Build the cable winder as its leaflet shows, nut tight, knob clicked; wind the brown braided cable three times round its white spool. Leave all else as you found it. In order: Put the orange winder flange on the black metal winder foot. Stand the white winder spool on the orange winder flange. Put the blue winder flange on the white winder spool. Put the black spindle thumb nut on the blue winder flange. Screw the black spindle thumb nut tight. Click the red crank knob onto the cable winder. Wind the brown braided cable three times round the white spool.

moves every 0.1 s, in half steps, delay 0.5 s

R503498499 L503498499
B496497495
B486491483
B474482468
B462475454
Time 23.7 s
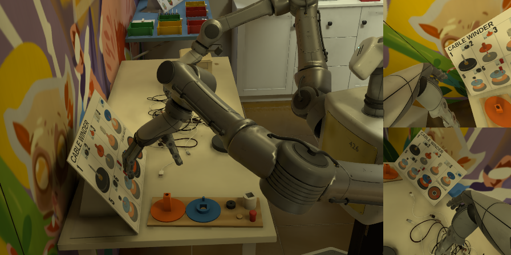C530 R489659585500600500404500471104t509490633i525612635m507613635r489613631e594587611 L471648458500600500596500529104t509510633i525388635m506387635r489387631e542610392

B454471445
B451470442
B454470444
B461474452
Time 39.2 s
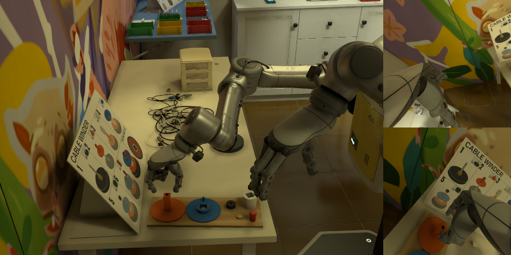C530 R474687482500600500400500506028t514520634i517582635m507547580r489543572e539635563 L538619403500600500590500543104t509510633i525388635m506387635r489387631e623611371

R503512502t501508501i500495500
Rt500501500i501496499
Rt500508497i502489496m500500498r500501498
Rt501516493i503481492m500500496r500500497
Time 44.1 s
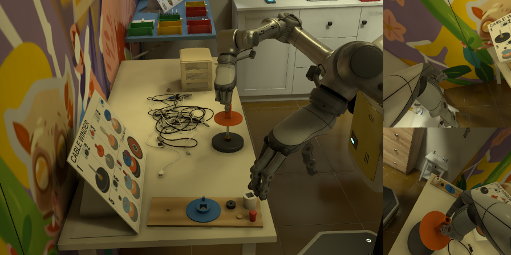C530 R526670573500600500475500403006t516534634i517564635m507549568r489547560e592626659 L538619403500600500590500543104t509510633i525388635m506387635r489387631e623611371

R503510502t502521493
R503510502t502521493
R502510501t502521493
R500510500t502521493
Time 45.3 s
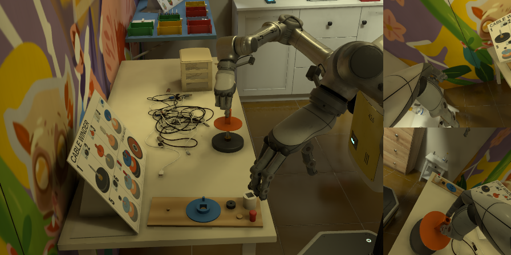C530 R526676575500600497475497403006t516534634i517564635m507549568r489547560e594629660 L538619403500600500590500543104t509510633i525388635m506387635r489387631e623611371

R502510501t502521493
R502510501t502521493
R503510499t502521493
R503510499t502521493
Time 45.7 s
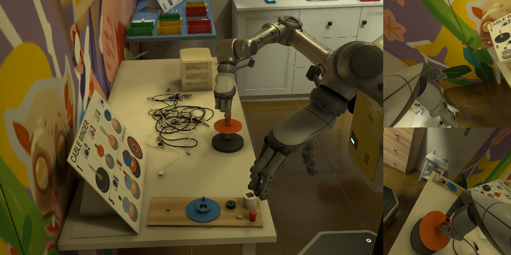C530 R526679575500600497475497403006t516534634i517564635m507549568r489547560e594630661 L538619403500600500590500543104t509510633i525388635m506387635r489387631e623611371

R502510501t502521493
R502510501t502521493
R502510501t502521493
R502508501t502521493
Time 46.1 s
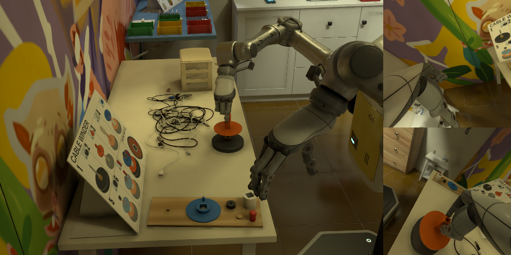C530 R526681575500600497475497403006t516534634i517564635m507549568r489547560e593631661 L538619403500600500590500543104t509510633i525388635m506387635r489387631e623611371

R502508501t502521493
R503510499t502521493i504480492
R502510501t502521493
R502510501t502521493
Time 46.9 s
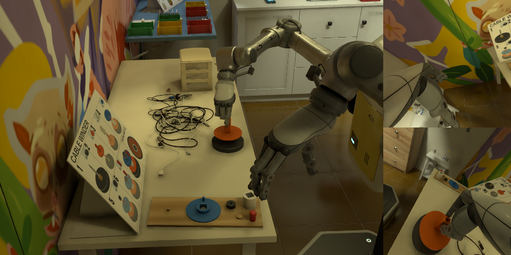C530 R526686575500600497475497403006t516534634i518564636m507549568r489547560e593633661 L538619403500600500590500543104t509510633i525388635m506387635r489387631e623611371

R502512501t502521493
Rt502521493
Rt502520493
Rt502521493
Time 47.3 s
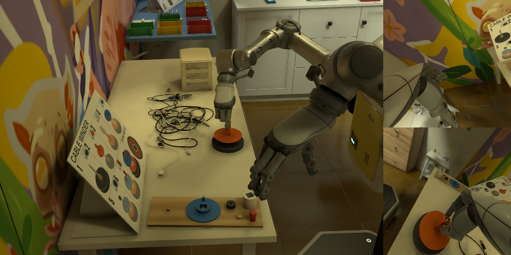C530 R526689575500600497475497403006t516534634i519564636m507549567r489547560e593633661 L538619403500600500590500543104t509510633i525388635m506387635r489387631e623611371

Rt503521493
R502498501
hold
hold
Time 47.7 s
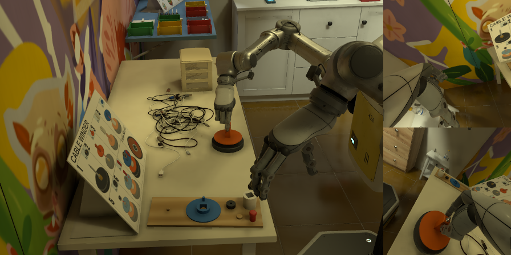C530 R526690575500600497475497403006t516534634i519564636m507549567r489547560e593634661 L538619403500600500590500543104t509510633i525388635m506387635r489387631e623611371

hold
R502500501t503518494i501483493
Rt501508498i500493498
Rt500499500i501500500
Ri501500500
Rt500499500i501500500 L502498501
Rt500499500i500501500
Rt500498500i500502500
Rt499494500i499507500m500499503r500499502
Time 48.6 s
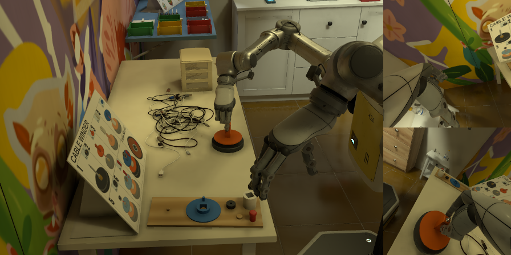C530 R526690575500600497475497403008t516533634i519565636m507549567r489547560e593634661 L538618403499600500590500543104t509510633i525388635m506387635r489387631e623611371

Rt498491500i498511499m500498507r500499505
Rt498490500i498512499m500498508r500499506
Rt498490500i498511500m500499508r500499506
Rt498489500i499511500m500500506r500499505
Rt498489500i499511500r500498504
Rt499491500i500510500r500499503
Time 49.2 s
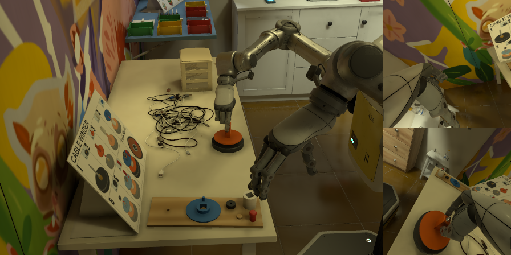C530 R526690575500600497475497403014t515528634i519570636m507548569r489546561e593634661 L538618403500600500590500543104t509510633i525388635m506387635r489387631e623611371

Ri500506500r500499502
Rt500498500m500500501
R502496501
R502482501
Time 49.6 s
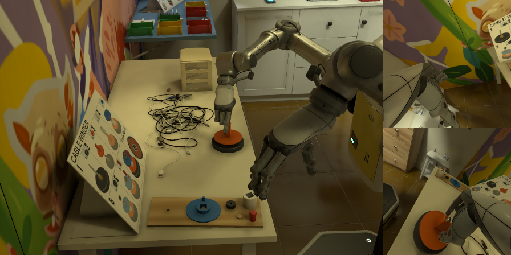C530 R526690575500600497475497403034t513516634i516585635m507547579r489545569e593634661 L538618403500600500590500543104t509510633i525388635m506387635r489387631e623611371

R503464499
R503444499
R503430499
R503430495
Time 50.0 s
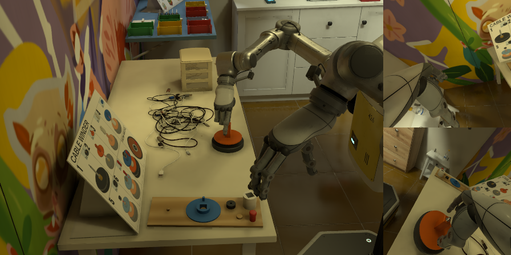C530 R526690575500600497475497403045t512509634i516593635m507547580r489543571e593634661 L538618403500600500590500543104t509510633i525388635m506387635r489387631e623611371

R503438488
R504456465500502500500
R508476440500506500500e466490480
R510496408500508500500e445494468
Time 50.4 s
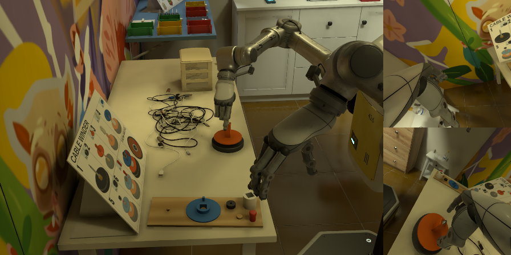C530 R526681575500600497475497403045t512509634i516593635m507547580r489543571e594631661 L538618403500600500590500543104t509510633i525388635m506387635r489387631e623611371

R514510385500510500500
R515518372500510500500
R516518370500510500500
R516518370499512502500
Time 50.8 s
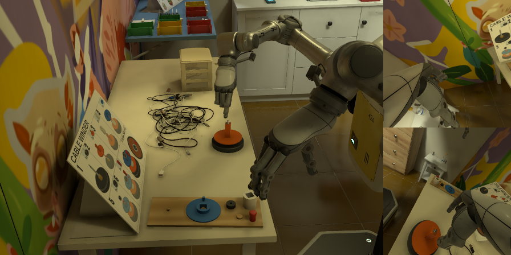C530 R527670570500600497474497403045t512509634i516593635m507547580r489543571e589628658 L538618403500600500590500543104t509510633i525388635m506387635r489387631e623611371

R516518370499512502500e410510412
R516520370499510502500e413510400
R515520372499510502500
R515520372499510502500
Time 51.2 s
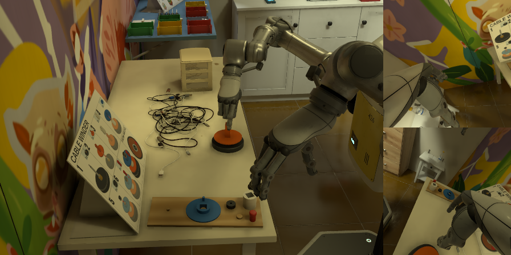C530 R529673545501600499467499406045t512509634i516593635m507547580r489543571e572629647 L538618403500600500590500543104t509510633i525388635m506387635r489387631e623611371

R515518372499510502500
R514522385499510502500
R512528405499510502500
R508536435
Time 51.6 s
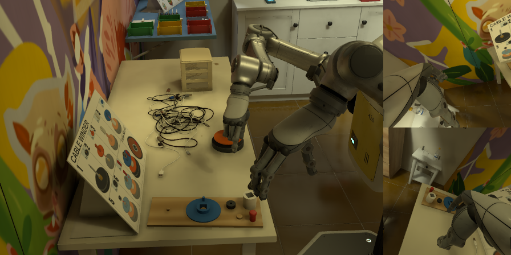C530 R532677518501600500460500409045t512509634i516593635m507547580r489543571e554630626 L538619403500600500590500543104t509510633i525388635m506387635r489387631e623611371

R505542464
R503542483
R503538495499502502500
R503524499
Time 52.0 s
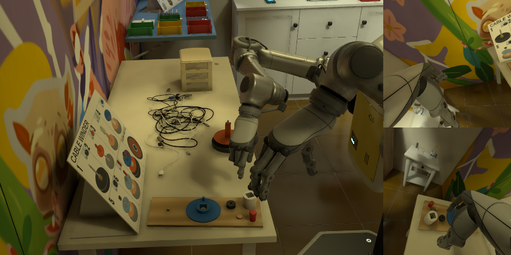C530 R534681492501600501453501412045t512509634i516593635m507547580r489543571e542634601 L538619403500600500590500543104t509510633i525388635m506387635r489387631e623611371

R502508501
hold
hold
R502510508i500497500
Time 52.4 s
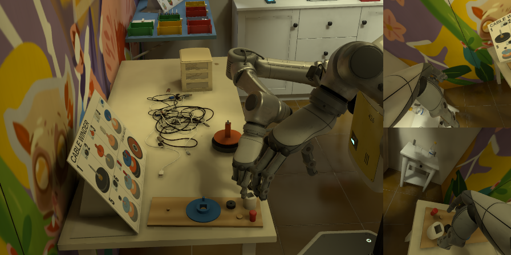C530 R535690484500600501451501413045t512509634i516593635m507547580r489543571e540641595 L538618403500600500590500543104t509510633i525388635m506387635r489387631e623611371

R502522513t501504500i500494500e501512514
R502530513t501507500i500491500
R501530510t502509500i500489500
R501526505t501509500i500489500
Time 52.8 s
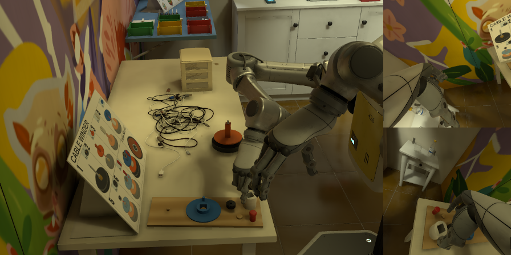C530 R535692484500600501451500413045t512509634i516593635m507547580r489543571e540642595 L538619403500600500590500543104t509510633i525388635m506387635r489387631e623611371

R502520504t501508500i500489500
R503512502t501507500i500495500
Rt501508500i500495500
Rt500498500i500498500
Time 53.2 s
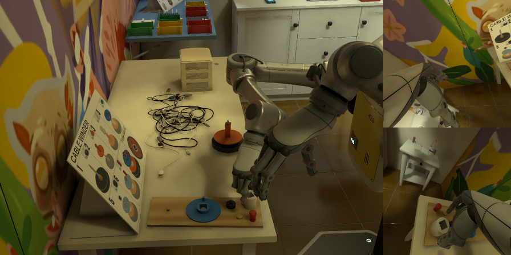C530 R535697486500600501451500413036t512513634i516585635m507547580r489543571e540646597 L538619403500600500590500543104t509510633i525388635m506387635r489387631e623611371

Rt500505499i501490498m500500498r500500499
Rt500513497i502482495m500500496r500500497
Rt501521495i503479493
Rt502521495i503481494m500500496r500500497
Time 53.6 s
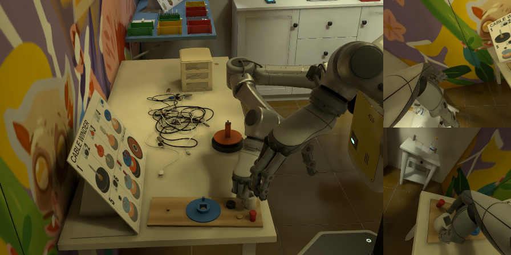C530 R535701486500600500451500413023t514522634i516575636m507547580r489543571e540649597 L538619403500600500590500543104t509510633i525388635m506387635r489387631e623611371

Rt502523495i503479494m500500497r500500497
Rt502522495m500500497r500500497
Rt502522495m500500497r500500497
Rt502522494m500500497r500501497
Rt502522494m500500497r500501497
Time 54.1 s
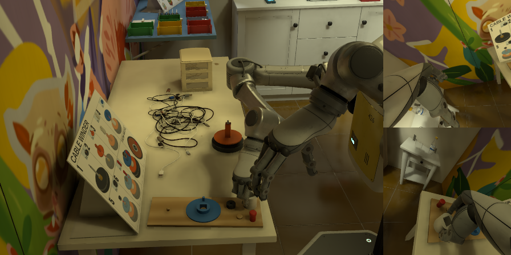C530 R535701486500600501451500413021t514522634i517572635m507547577r489543568e540649597 L538619403500600500590500543104t509510633i525388635m506387635r489387631e623611371

R502494501t502522494m500500497r500501497
R502478501t501522495m500501497
R502460501t501521495r500501498
R502442501t501521495
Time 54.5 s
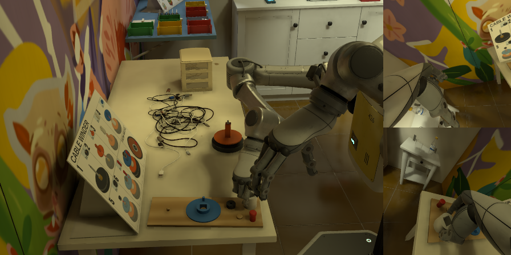C530 R535701486500600501451500413021t514522634i516572635m507547573r489543565e540649597 L538619403500600500590500543104t509510633i525388635m506387635r489387631e623611371

R501434503t501522495m500501499r500502499
R500434507t501522495
R500440516500498500500t501522495
R499448534500490500500t501522495
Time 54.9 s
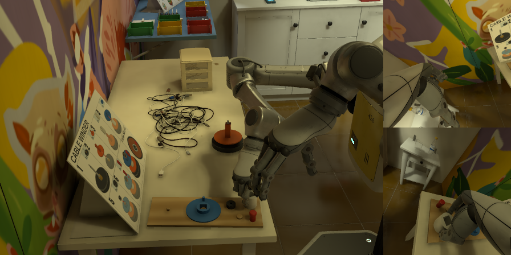C530 R535699486500600501451501413021t514523634i516572635m507547569r489545562e540646597 L538619403500600500590500543104t509510633i525388635m506387635r489387631e623611371

R496458554500480500500t501522495
R493470584498472499500t501522495e535476586
R492480609498464499500t501522495
R489482621501462498500t501522495
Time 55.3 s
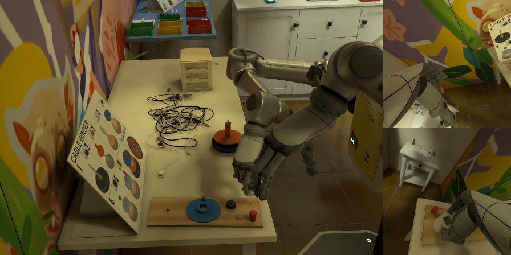C530 R535686487500600500451500413021t514523634i516572635m507549568r489547560e541636599 L538619403500600500590500543104t509510633i525388635m506387635r489387631e623611371

R491482622501460498500t501522495
R490484619501460498500t501522495
R489484621501460498500t501522495
R488484623503460499500t501522495
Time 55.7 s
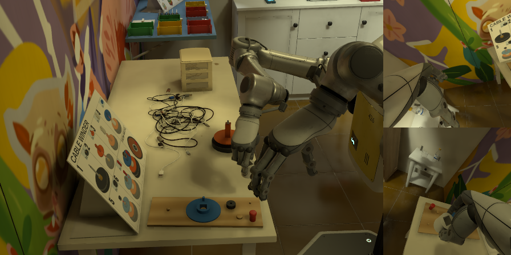C530 R534678501500600500466500406021t514523634i516572635m507549568r489547560e548631617 L538619403500600500590500543104t509510633i525388635m506387635r489387631e623611371

R490482624503460499500t501522495
R489482621501460498500t501522495
R489484621502460497500t501522495e537504536
R490486619504462498500t501522495
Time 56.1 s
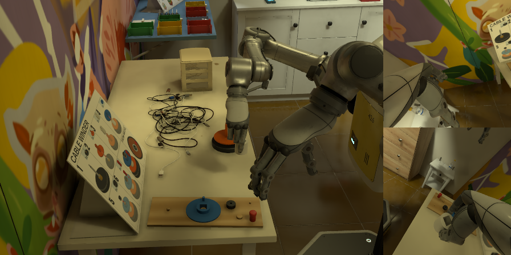C530 R532675523499600499491499400021t514523634i516572635m507549568r489547560e558631632 L538618403499600500590500543104t509510633i525388635m506387635r489387631e623611371

R491486613503464499500t501522495
R492500588503470499500t501522495i503478493
R495514560504480498500t501521495
R498526531504490498500t501522495
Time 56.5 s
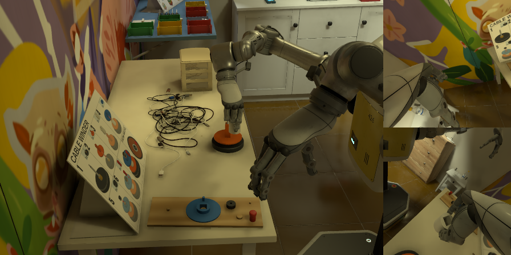C530 R529671551499600499523499403021t514523634i516572635m507549568r489547560e571633647 L538618403499600500590500543104t509510633i525388635m506387635r489387631e623611371

R499526513503496499500t501522495
R500518504t501522495
R502506501t501522495
Rt501522495
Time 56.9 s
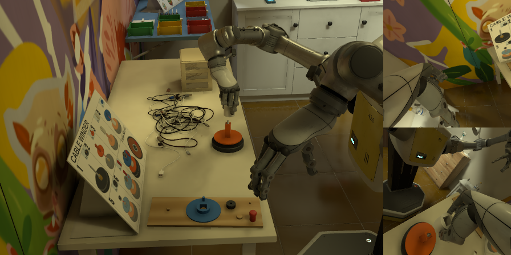C530 R527670572499600499545499411021t514523634i516572635m507549568r489547560e576635651 L538618403499600500590500543104t509510633i525388635m506387635r489387631e623611371

Rt501522495
R502500501t501522495
R502504501498496499500t501522495
R503508499498492499500t501522495i504478493
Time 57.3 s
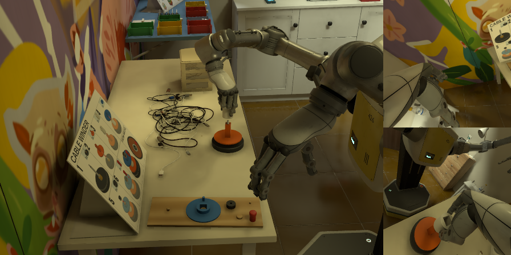C530 R526674575500600500548500412021t514523634i516572635m507549568r489547560e576637651 L538618403500600500590500543104t509510633i525388635m506387635r489387631e623611371

R503510499498492499500t501522495
R503510499499492497500t501522495
R502510501t500522495
R502510501498498499500t500522495
R502510501t501522495e498500499
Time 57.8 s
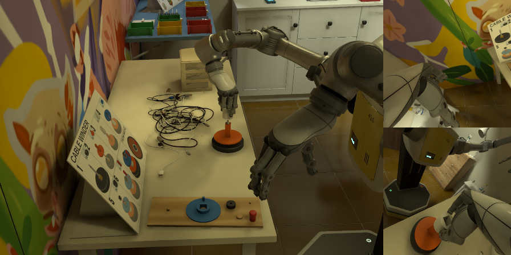C530 R526675575500600499549499413021t514523634i516572635m507549568r489547560e575637651 L538618403500600500590500543104t509510633i525388635m506387635r489387631e623611371

R502510501t501522495
R502508501t501522495
R502510501t501522495
R503510499t501522495
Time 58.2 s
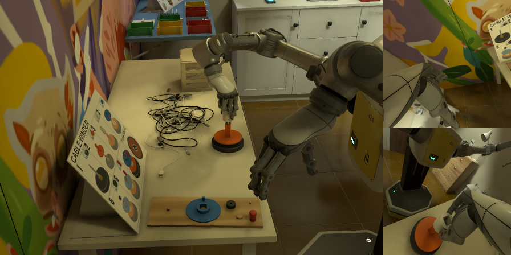C530 R526677575502600499553498415021t514523634i517572636m507549568r489547560e574639650 L538619403500600500590500543104t509510633i525388635m506387635r489387631e623611371

R503510499t501522495
R502510501t501522495
R502514501t501521495
R502518501t501522495i503479494
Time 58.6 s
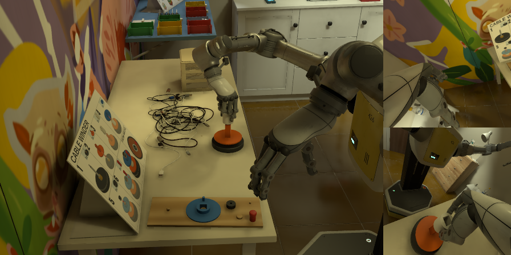C530 R526680575502600498553497415021t514523634i517572636m507549568r489547560e574639650 L538618403500600500590500543104t509510633i525388635m506387635r489387631e623611371

R502500501t501522495
Rt501524495i502480494
Rt501523494
R502498501t501523495
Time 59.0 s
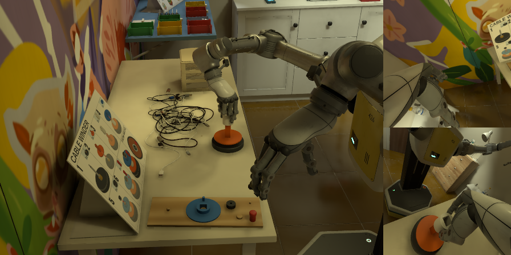C530 R527681575502600498553497415022t514522634i517571635m507549568r489547560e574640651 L538618403499600500590500543104t509510633i525388635m506387635r489387631e623611371

Rt501523495
Rt501523495
Rt501523495
R502490501t501523495
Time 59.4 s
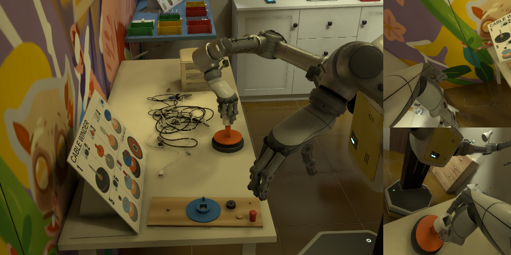C530 R526681575502600498553497415022t514522634i517571636m507549568r489547560e574640651 L538619403500600500590500543104t509510633i525388635m506387635r489387631e623611371

R503478499t501523495
R503472499t501523495
R502474501t501523495i504479493
R502484501t501523495
R502494501t501523495
